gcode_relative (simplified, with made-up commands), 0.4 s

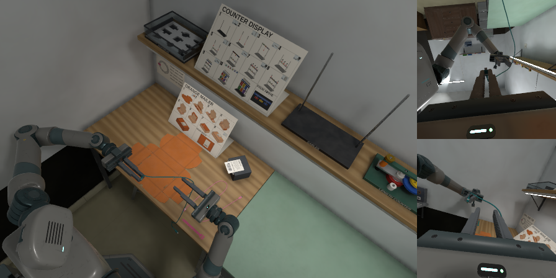R 519 -75 1241, -1 100 3, 99 0 15, 39. L 433 77 1231, 0 -100 -1, 100 1 -7, 11. Base. Camera 137 -395 2308, 49 29 -82, 64 -76 11

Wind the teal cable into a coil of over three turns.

T1 G91 G1 X4.4 Y-39.4 Z-14.8 A1.6 B-27.4 C1.9 S38.9
T2 G91 G1 X-12.1 Y3.9 Z82.0 A0.0 B0.0 C0.0 S0.0
